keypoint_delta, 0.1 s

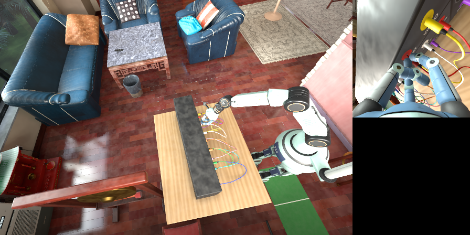R 98 1030 561, -57 81 -12, 80 59 14, 14, tips 0 28 102, 8 -1 146, -3 -7 142. Base. Camera 1254, -8 86 51, 100 9 0

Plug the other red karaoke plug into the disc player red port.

R500501499497499500505504501t500500500i497512500m495516506 B500500500
